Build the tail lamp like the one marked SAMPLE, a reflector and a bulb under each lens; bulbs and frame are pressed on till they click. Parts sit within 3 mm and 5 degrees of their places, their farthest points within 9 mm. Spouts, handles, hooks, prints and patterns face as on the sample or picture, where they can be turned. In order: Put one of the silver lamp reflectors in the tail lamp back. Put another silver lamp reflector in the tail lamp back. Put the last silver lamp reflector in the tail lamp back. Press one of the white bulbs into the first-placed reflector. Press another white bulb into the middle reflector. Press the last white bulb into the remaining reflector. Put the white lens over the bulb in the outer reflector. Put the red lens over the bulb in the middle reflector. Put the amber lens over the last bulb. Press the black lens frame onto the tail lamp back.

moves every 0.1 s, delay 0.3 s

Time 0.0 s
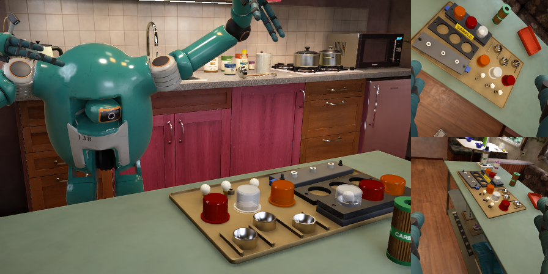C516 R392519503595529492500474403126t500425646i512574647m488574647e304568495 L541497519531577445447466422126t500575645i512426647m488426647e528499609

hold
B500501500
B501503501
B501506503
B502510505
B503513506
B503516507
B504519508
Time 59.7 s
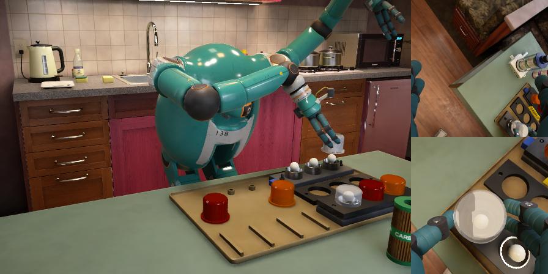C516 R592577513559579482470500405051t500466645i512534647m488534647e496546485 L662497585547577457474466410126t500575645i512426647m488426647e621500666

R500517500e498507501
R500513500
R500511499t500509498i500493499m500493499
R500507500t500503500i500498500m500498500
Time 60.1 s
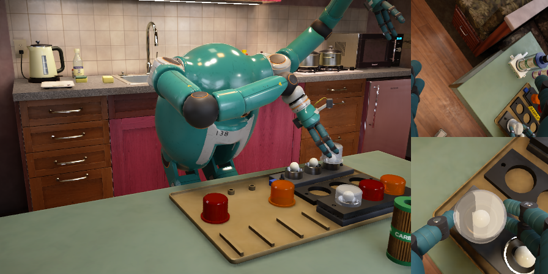C516 R592586514559579482470500405051t500466645i512534647m488534647e495551485 L662497585547577457474466410126t500575645i512426647m488426647e621500666

R500502500t500499500i500501500m500501500
Rt500498500i500502500m500502500
Rt500497500i500503500m500503500
Rt500496500i500504500m500504500
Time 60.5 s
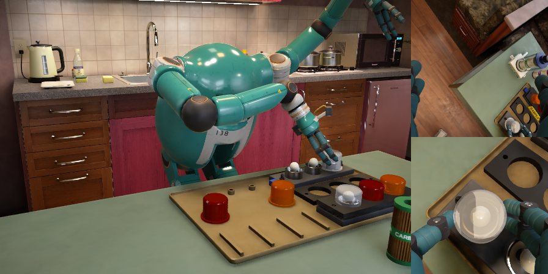C516 R592590513559579482470500405052t500466645i512534647m488534647e494553486 L662497585547577457474466410126t500575645i512426647m488426647e621500666

Rt500493500i500506500m500506500
hold
hold
R500494500t500499500
R500486499
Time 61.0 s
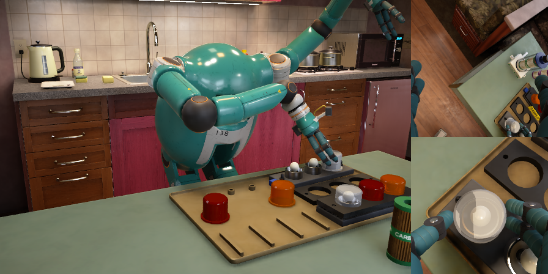C516 R592590513559579482470500405063t500459646i512540647m488539647e494553486 L662497585547577457474466410126t500575645i512426647m488426647e621500666

R495476496500501500500
R487471490500503500500
R475479480500506500500e477485490
R464491471500509500500e464491488
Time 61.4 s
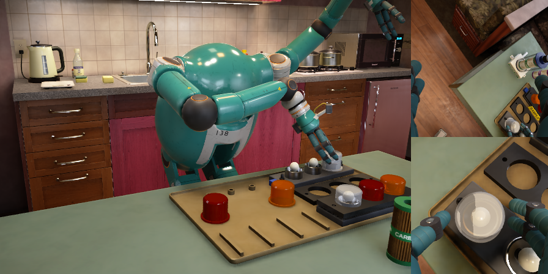C516 R592588513559579482470500405068t500457646i512542647m488541647e494552485 L662497585547577457474466410126t500575645i512426647m488426647e621500666

R458499467500510500500e456496489
R457502467500511500500
R457502467500511501500
R458503466500510501500
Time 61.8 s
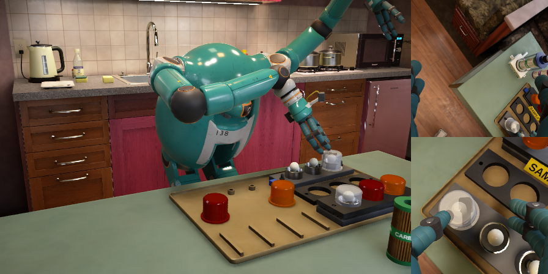C516 R581579505557578477462500408068t500457646i512542647m488541647e485546481 L662497585547577457474466410126t500575645i512426647m488426647e621500666

R458502466500510500500e454493501
R457502467500511500500e453491503
R457502467500511500500e453491506
R458503467500510501500e456491509
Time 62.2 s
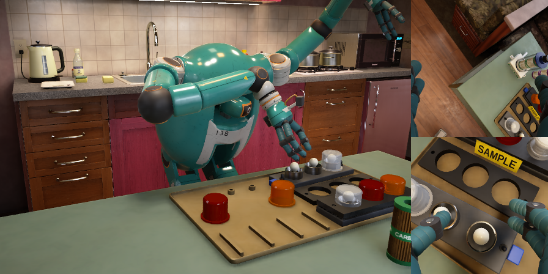C516 R563580490553579468448500415068t500457646i512542647m488541647e465546479 L662497585547577457474465410126t500575645i512426647m488426647e621500666

R459502466500510501500e458488511
R458503466500511500500e459487514
R458503466500511500500e460486516
R458502466499510500500
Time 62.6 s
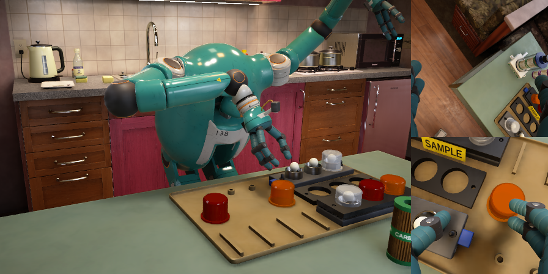C516 R543580475547579460435500424068t500457646i512542647m488541647e444542481 L662497585547577457474466410126t500575645i512426647m488426647e621500666

R458503466499510500500
R458503467500511500500
R460503468500511500500
R464504471500510501500
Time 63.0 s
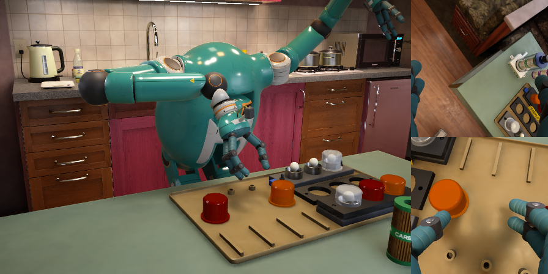C516 R525581460540578453424500435068t500457646i512542647m488541647e427536488 L662497585547577457474466410126t500575645i512426647m488426647e621499666

R474505479500507501500
R484506487500505500500
R493504494
hold
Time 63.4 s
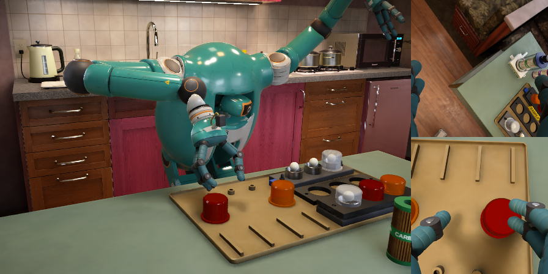C516 R507583446532578447415499448068t500457646i512542647m488541647e416530495 L662497585547577457474466410126t500575645i512426647m488426647e621499666

R500500500
hold
hold
R500504500
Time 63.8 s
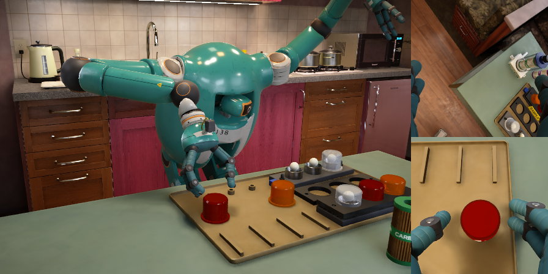C516 R503585443530578445413499452068t500457646i512542647m488541647e415529497 L662497585547577457474466410126t500575645i512426647m488426647e621499666

R500508500
R500515501
R500519500t500503500i500497500m500498500e501506497
R500518500e502505498
R501511500
R500506500t500505500i500495500m500495500
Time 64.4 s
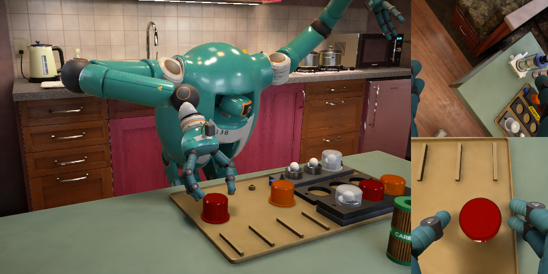C516 R503588443530578445413499452068t500457646i512542647m488541647e415531496 L662497585547577457474466410126t500575645i512426647m488426647e621499666

R499504500t500505500i500495500m500495500
Rt500505500i500495500m500495500
Rt500505500i500495500m500495500
Rt500505500i500495500m500495500
